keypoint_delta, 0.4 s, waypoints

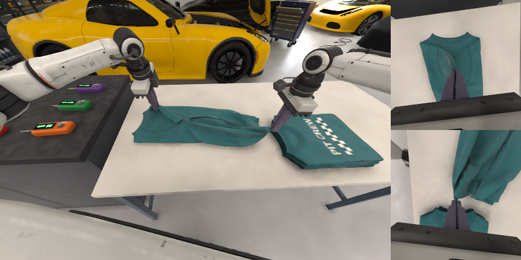R 326 394 358, 0 100 0, 3 0 100, 2. L -175 361 460, 0 97 24, 3 -24 97, 4. Base. Head 11 49. Camera 511, 0 75 66, 100 0 0

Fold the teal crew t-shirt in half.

R501512525499500496499499505 L501527526500499504500502496
